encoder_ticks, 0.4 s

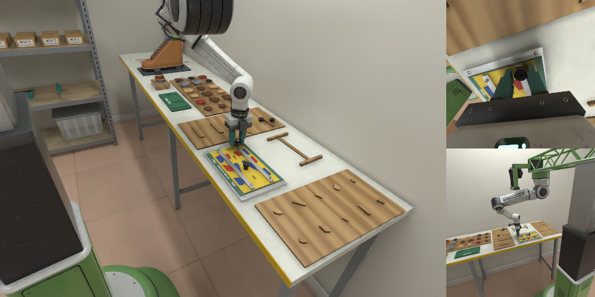R joints -78 83 135 114 -61 -54 54, 579 141 894, 0 0 -100, 98 -21 0, 33. Torso joints 597. Base. Camera 20 -512 1450, 50 66 -57, 82 -57 5
1162,2993,3579,3339,1349,1435,2668,33,597,0,0,2048

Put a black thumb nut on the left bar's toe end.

1123,2996,3536,3349,1323,1397,2717,36,597,0,0,2048
